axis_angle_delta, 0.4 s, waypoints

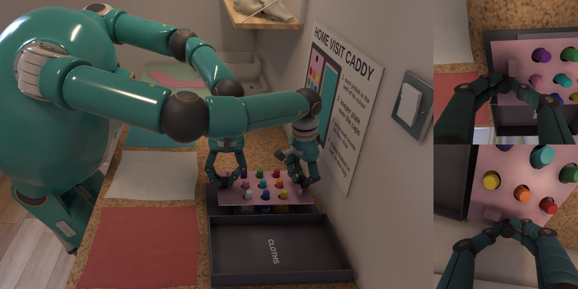R 649 -235 861, 15 8 -99, -42 91 1, 11, tips 0 -14 145, 12 14 146, -12 14 146. L 442 -230 862, -1 -11 -99, 100 -9 0, 12, tips 0 15 144, 12 -13 145, -12 -15 146. Base. Camera 360 -953 1411, 7 85 -52, 100 -6 3

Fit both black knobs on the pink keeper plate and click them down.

right position: 0.1 0.1 -1.3; rotation: -0.23 0.96 0.18 0.4; gripper: 0.0; thumb: 0.0 3.1 -1.8; index: 0.0 -2.5 -1.2; middle: 0.0 -2.4 -1.1
left position: 0.0 -0.1 -1.7; rotation: 0.64 0.68 -0.36 0.5; gripper: 0.0; thumb: 0.0 -2.9 -1.7; index: 0.0 2.2 -1.1; middle: 0.0 2.5 -1.1
base: 0.0 0.0 0.0
